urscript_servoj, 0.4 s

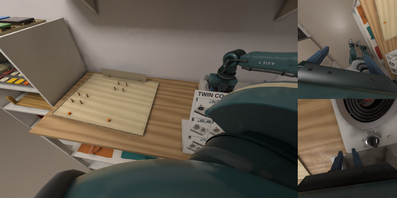R joints 65 108 -84 103 -86 71 41, 266 -573 142, 0 0 -100, -72 -70 0, 28. L joints -4 133 35 104 139 -101 34, 328 296 493, 0 0 -100, 0 -100 0, 110. Torso joints 496. Base. Head -34 46. Camera 96 -46 566, 58 -39 -72, -56 -83 0
servoj([1.1329, 1.8765, -1.4587, 1.7974, -1.5074, 1.2396, 0.7185]) # right
rq_move(190) # right
servoj([-0.0633, 2.3156, 0.6080, 1.8152, 2.4324, -1.7645, 0.5997]) # left
rq_move(0) # left
set_torso([0.496])
set_base([0.000, 0.000, 0.0000])
set_head([-0.5989, 0.7968])

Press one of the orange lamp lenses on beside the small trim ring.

servoj([1.1248, 1.6548, -1.3531, 1.8537, -1.5976, 1.3370, 1.0160]) # right
